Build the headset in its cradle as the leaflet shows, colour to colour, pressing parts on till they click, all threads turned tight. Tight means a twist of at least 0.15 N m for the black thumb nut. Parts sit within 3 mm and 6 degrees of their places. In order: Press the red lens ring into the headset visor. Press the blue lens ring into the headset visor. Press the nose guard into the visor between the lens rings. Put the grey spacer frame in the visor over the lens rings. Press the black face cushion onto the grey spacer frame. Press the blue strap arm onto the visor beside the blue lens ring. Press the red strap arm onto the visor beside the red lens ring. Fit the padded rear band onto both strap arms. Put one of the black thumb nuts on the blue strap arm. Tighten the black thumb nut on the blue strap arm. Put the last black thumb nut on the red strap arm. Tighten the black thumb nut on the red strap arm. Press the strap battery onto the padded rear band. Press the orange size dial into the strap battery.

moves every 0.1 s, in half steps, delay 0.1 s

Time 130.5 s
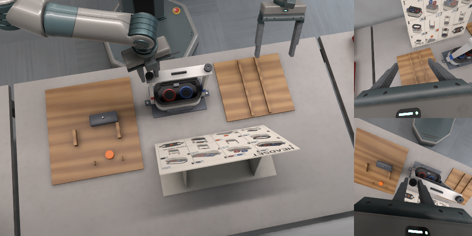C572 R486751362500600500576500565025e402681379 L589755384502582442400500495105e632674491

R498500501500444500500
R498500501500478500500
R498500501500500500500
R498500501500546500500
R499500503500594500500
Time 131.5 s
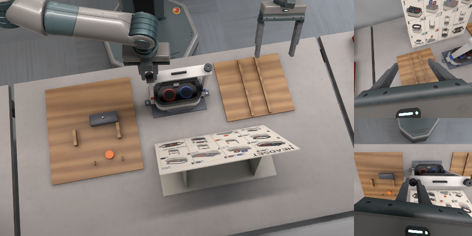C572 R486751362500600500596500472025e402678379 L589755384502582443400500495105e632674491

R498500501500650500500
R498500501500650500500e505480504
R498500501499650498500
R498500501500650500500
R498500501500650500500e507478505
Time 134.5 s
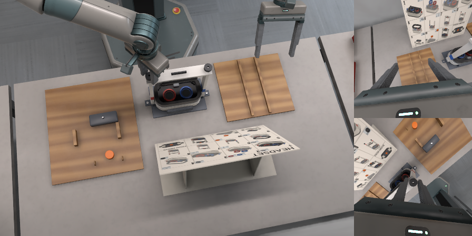C572 R486751362500600500408500539034e407660384 L589755384502582442400500495105e632674491

R498498501500348500500e489538485
R498500501499350498500
R498500501499350498500
R498498501500350500500e494532490
R498498501500350500500
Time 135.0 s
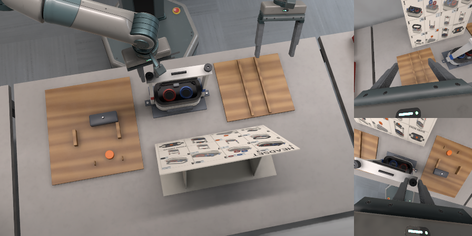C572 R486751362500600500421500438034e404667382 L589755384502582443400500495105e632674491

R498498501500350500500
R499500503500350500500e495528491
R498498501500350500500
R497498502500350500500
R498498501500350500500
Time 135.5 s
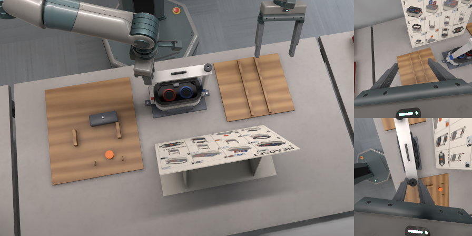C572 R486751362500600500516500401034e403672380 L589755384502582442400500495105e632674491

R497500502500350500500e501526493
R498500501500350500500
R499498503500350500500
R499498503500350500500e503522494
R498498501500348500500
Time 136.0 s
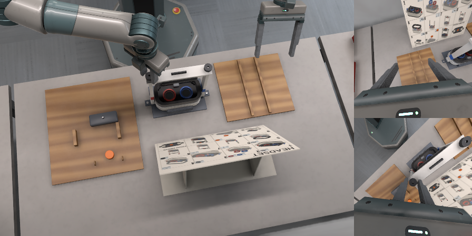C572 R486751362500600500590500456034e402677379 L589755384502582442400500495105e632674491

R497498502500348500500
R499500503500350500500e504520495
R498498501500350500500
R498498501498358501485
R498498501498396501500
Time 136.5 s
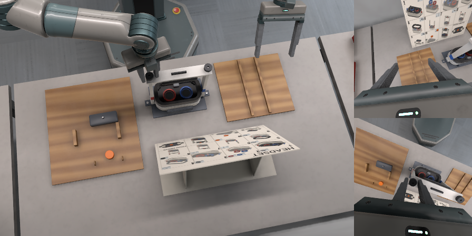C572 R486751362500600500582500557026e402681378 L589755384502582442400500495105e632674491

hold
R497498502500478500500
R497498502500502500493
R497498502500546500504e503492501
R499500503500592500500
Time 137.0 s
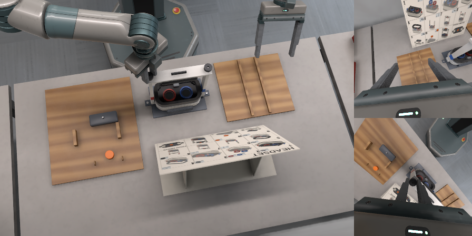C572 R486751362500600500570500571026e402682378 L589755384502582442400500495105e632674491

R499500503500628500500
R499500503500644500500e508482502
R498500501500648500500
R498500501500650500500
R498500501500650500500
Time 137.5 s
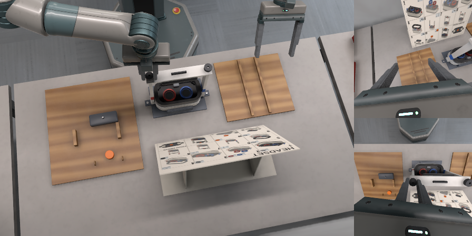C572 R486751362500600500596500472026e402678379 L589755384502582442400500495105e632674491

R499500503500650500500e505480504
R499500503500650500500
R499500503500650500500
R499500503500650500500e507478505
R498500501500650500500
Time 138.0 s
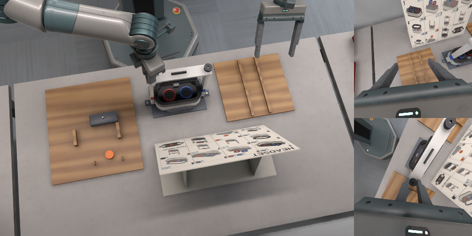C572 R486751362500600500533500405026e403674380 L589755384502582442400500495105e632674491

R498500501500650500500
R498500501500652500500e508474507
R498500501500652500500
R499500503500652500500
R498500501500650500500
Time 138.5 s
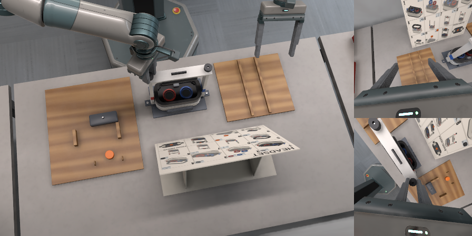C572 R486751362500600500425500434026e404668382 L589755384502582442400500495105e632674491

R498500501500650500500
R498500501500650500500e514470508
R498500501500650500500
R498500501500652500500
R498500501500654500500
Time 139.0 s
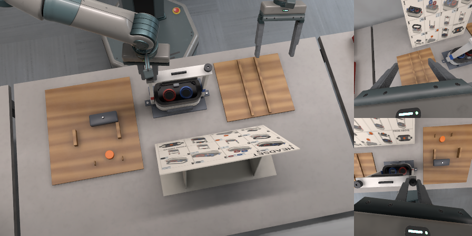C572 R486751362500600500403500523026e406662384 L589755384502582442400500495105e632674491

R498500501500656500500e521464513
R498500501500656500500
R498500501500648500500
R498498501498608501500
hold
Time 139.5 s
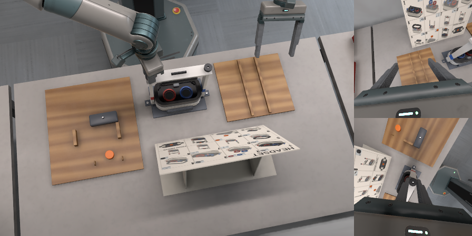C572 R486751362500600500470500595026e409654387 L589755384502582442400500495105e632674491

R498498501500524500500
hold
hold
hold
R497498502500450500510
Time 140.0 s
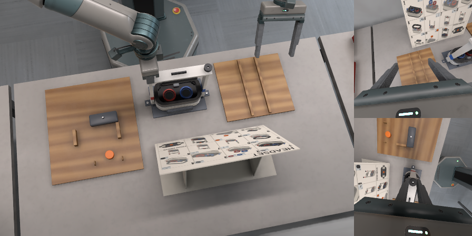C572 R486751362500600500479500598026e410654387 L589755384502582442400500495105e632674491

R497498502500400500508
R497500502500362500500
R497500499500348500500e488540484
R498500501500346500500
R498498501499348498500
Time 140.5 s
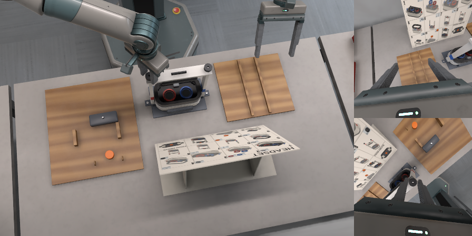C572 R486751362500600500413500549034e407660384 L589755384502582443400500495105e632674491

R497498504499350498500
R499498503500350500500
R498498501500350500500e496532489
R498498501500350500500
R498498501500350500500
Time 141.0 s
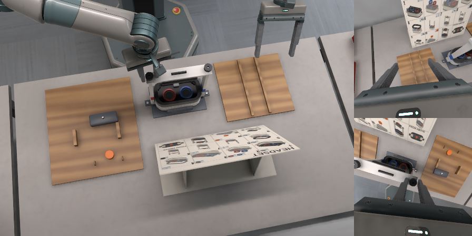C572 R486751362500600500415500447034e405667382 L589755384502582442400500495105e632674491

R497500502500350500500e497530490
R499500503500350500500
R498498501500348500500
R499498503500348500500e498528492
R498498501500350500500
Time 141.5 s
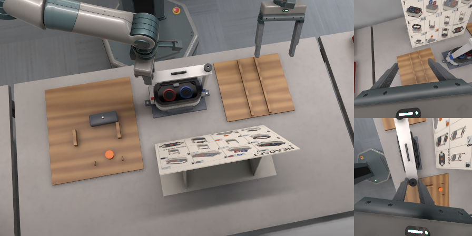C572 R486751362500600500506500400034e403673380 L589755384502582442400500495105e632674491

R498498501500350500500
R497500502500350500500e499524494
R498498501500350500500
R498500501500350500500
R499498503500350500500e502522495
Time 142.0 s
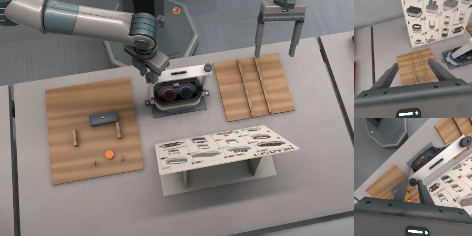C572 R486751362500600500590500457034e402677379 L589755384502582442400500495105e632674491

R497498504500350500500
R499498503500350500500
R498498501500350500500e504518495
R498498501500358500485
R498498501500396500500
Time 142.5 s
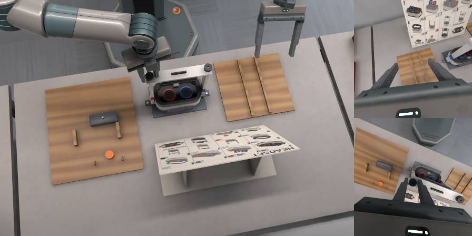C572 R486751362500600500582500557026e402681378 L589755384502582442400500495105e632674491

hold
hold
R498498501498502501500
R498498501498546501500
R499498503500592500500
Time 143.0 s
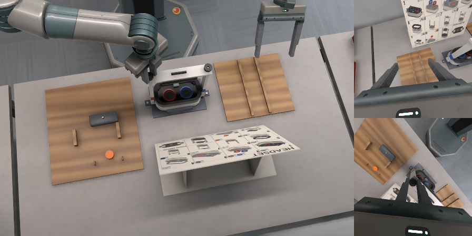C572 R486751362500600500575500566025e402682378 L589755384502582442400500495105e632674491

R498498501500628500500e504484503
R498498501500642500500
R499498503500648500500
R497498504500650500500e506480503
R497498504500650500500
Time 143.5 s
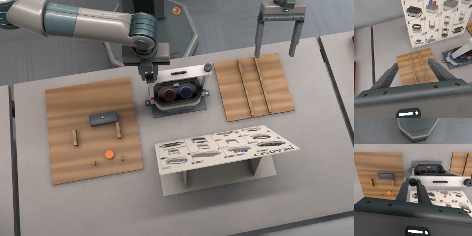C572 R486751362500600500596500472025e402679379 L589755384502582443400500495105e632674491

R498498501500650500500
R499498503500650500500e509480504
R498498501500650500500
R498498501500650500500
R498498501500652500500e507478505
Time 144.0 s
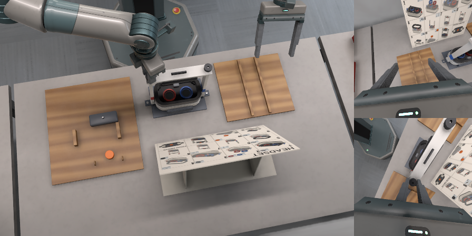C572 R486751362500600500523500403025e403674380 L589755384502582442400500495105e632674491

R498498501500652500500
R498498501500650500500
R499498503500650500500e510474506
R499498503499650498500
R499498503499650498500
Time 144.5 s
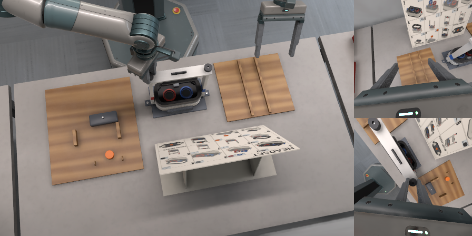C572 R486751362500600500433500426025e404669381 L589755384502582442400500495105e632674491

R498498501499650498500e511474508
R498498501500650500500
R498498501500652500500
R498498501500652500500e515468510
R498498501499654498500
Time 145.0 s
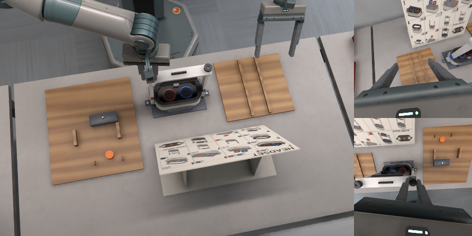C572 R486752362500600500406500533025e406663383 L589755384502582442400500495105e632674491

R498498501500654500500
R499498503500656500500
R498498501500650500500e522464515
R499498503500610500500
hold
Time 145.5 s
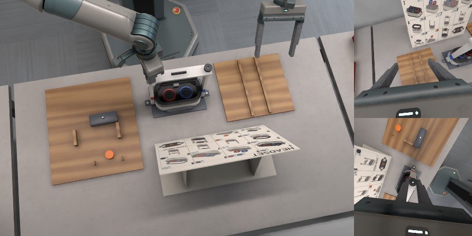C572 R486752362500600500470500595025e409655386 L589755384502582443400500495105e632674491

R498498501
hold
hold
hold
R497498502499502498513
hold
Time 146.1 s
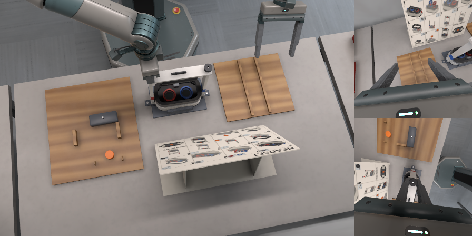C572 R486752362500600500479500598026e410654387 L589755384502582442400500495105e632674491

hold
hold
R498484501
R498458501
R482458496499492503500
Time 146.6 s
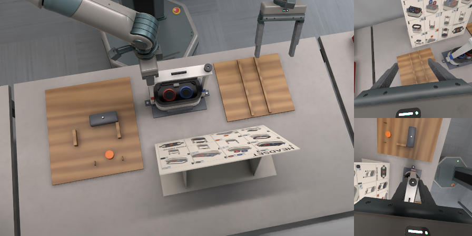C572 R486749362500600500480500598038e409653387 L589755384502582443400500495105e632674491

R453490490498478508500
R431528484496462514512
R423554481495450516500
R426562479492442518523e474544482
R432564481489438518500e468558479
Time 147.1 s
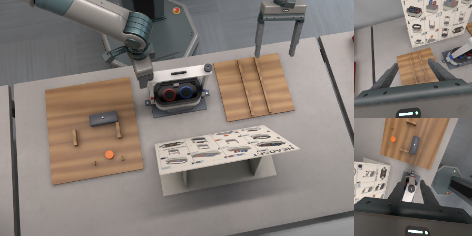C572 R476752359494600497460500592061e403656387 L589755384502582442400500495105e632674491

R436564481486436517511e461562480
R436562481486436517500e463560484
R437562478485436515512e457556489
R440562479485436513500e447566491
R442564478484436512511e440570495
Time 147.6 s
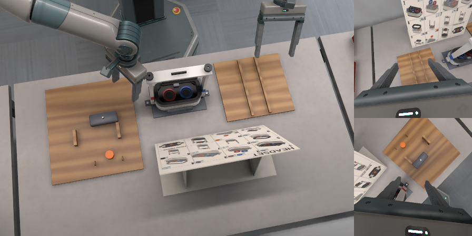C572 R463766354486598484423500564084e394668384 L589755384502582442400500495105e632674491

R442562478481436511500e434568500
R443562477480436509511e426566507
R444562478479436507500e420574513
R447564479480436505511e411582520
R449564478479436503500e400590531
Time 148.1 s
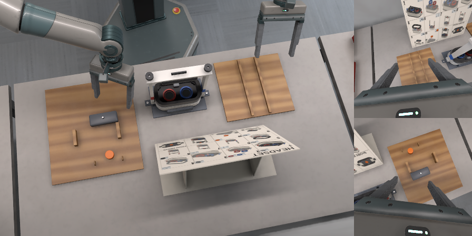C572 R451779349492593465403500523117e378683386 L589755384502582442400500495105e632674491

R451566477479440500500e404588538
R452570479481446499500
R457568481486458499500
R471562484490472499500
R482546489
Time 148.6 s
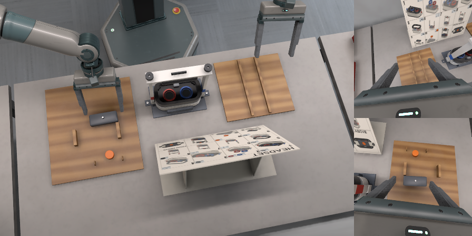C572 R441794344508588453401500483117e361697393 L589755384502582442400500495105e632674491

R492528493e497526502
Re500516500
hold
hold
hold
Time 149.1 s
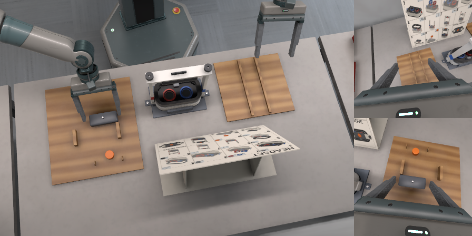C572 R440798343509588453402500481117e360700393 L589755384502582443400500495105e632674491

hold
hold
R502496503
hold
hold
R501498502
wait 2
R501514497
R501530493
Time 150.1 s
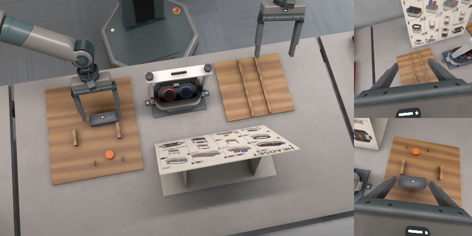C572 R440798343509588453402500481117e361701393 L589755384502582443400500495105e632674491

R502540492
R502536492
R503524496
R499510498500500500475
hold
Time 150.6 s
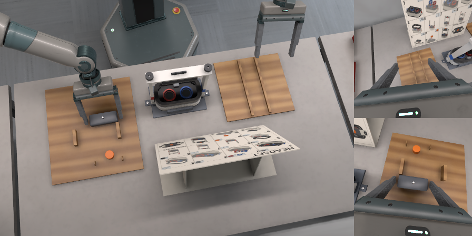C572 R441805341509588453402500481117e363704392 L589755383502582443400500495105e632674491

hold
hold
R499494503
R501468502
R501434502e491464505 Le500502496
R501390502e482440512
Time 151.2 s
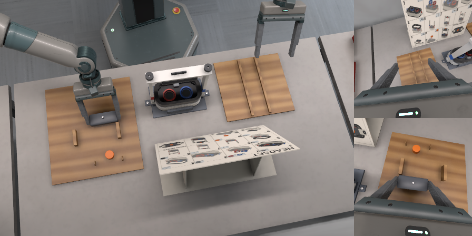C572 R441803341509588453402500481103e362702392 L589755383502582443400500495105e632674491

R499360503e480430518
R502342503e476426523
R505336504e480428522
R513334507e495426516
R525336511498502501500e509424509
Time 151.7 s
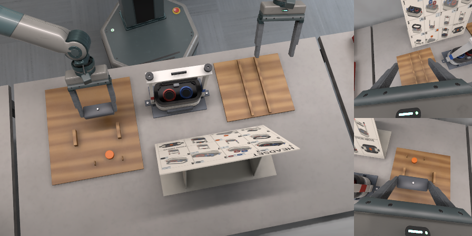C572 R441774341509588453402500481103e357688397 L589755384502582443400500495105e632674491

R546344518e532420496
R572354526
R600376536
R620402543e606424459
R638434549e629432453
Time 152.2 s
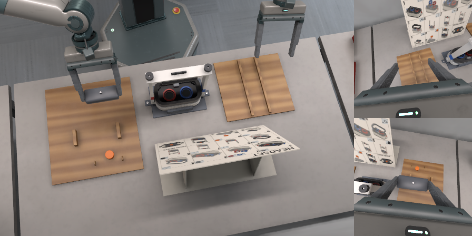C572 R454745346509587452402500482103e368672394 L589755384503582443400500495105e632674491

R647458550500502500500e645442451
R652480555e657456453
R654494554e660468458
R650502556e662478466
R644508552e656486475
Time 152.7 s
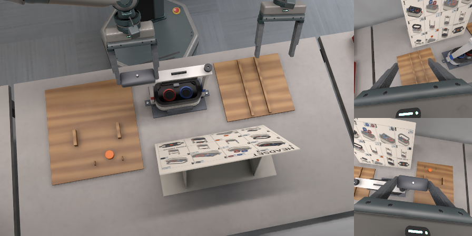C572 R484739356507588452401499483103e399662385 L589755384503582443400500495105e632674491

R629512547e642496483
R608518541501500497500e619506488
R576526529e586514491
R546530518
R521524509
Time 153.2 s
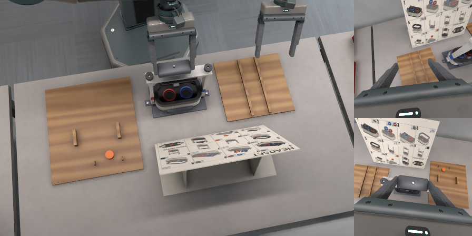C572 R508742364508588452401500484103e422662382 L590755384502582443400500495105e632674491

hold
hold
hold
R497498504
hold
R497500502
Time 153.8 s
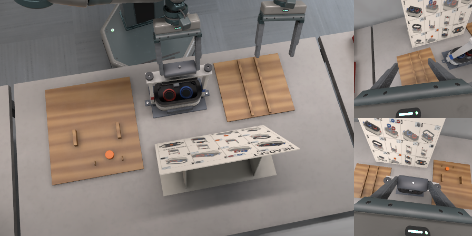C572 R510745364508588453401500483103e424663382 L589755384502582442400500495105e632674491

R497504502
R498508501
R498512501
R498514501
R497516502
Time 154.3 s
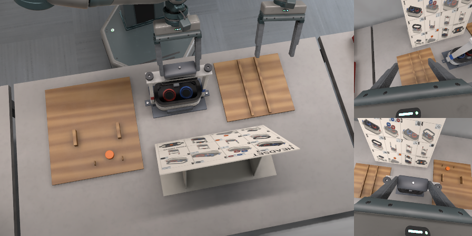C572 R510748364508588453401500483103e424664381 L589755384502582442400500495105e632674491

R497516502
R497518502
R499520503500500500500
R499524503
R498528501
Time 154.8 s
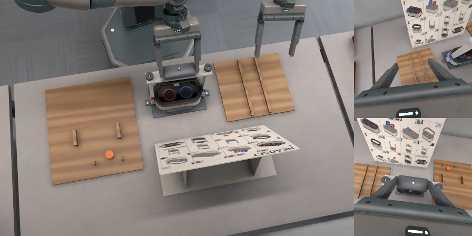C572 R510750364508587451401500484103e425666381 L589755384502582442400500495105e632674491

R498530501
R498532501
hold
hold
hold
R498516501
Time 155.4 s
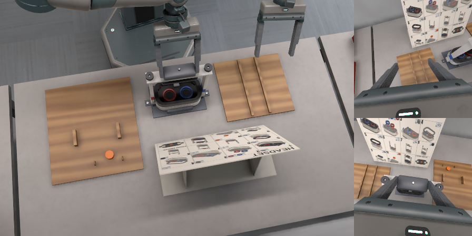C572 R510750364508587451401500484103e425667381 L589755384502582442400500495105e632674490

R498502501e501496502
R498500501
R499500503503500501510
hold
R497498504500500500500
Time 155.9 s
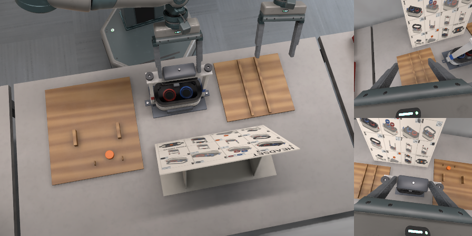C572 R510750364508588453401500484113e425666381 L590755384502582443400500495105e632674491

hold
R495492503
R496470500
R495442496
R483418478500496500500
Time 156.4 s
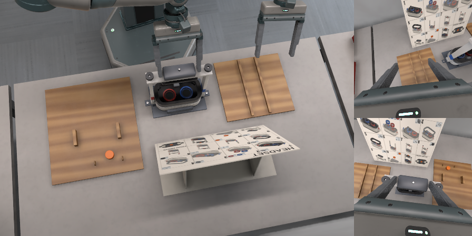C572 R510745364508588452401500484113e424664382 L589755384502582442400500495105e632674491

R467414457497492499497
R446456427497488499500e418498505
R429512407496482497489e406532495
R421558395495478498500
R416580396495476498488
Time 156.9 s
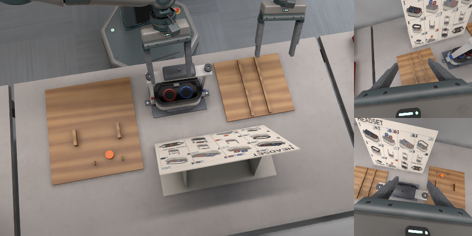C572 R498742348514587452404500473087e408664382 L589755384502582442400500495105e632674491

R412586400492474498500
R408588405492474498488e395580501
R403588412494474497500e397574509
R398588417494476497488e403570515
R393588424494476497500
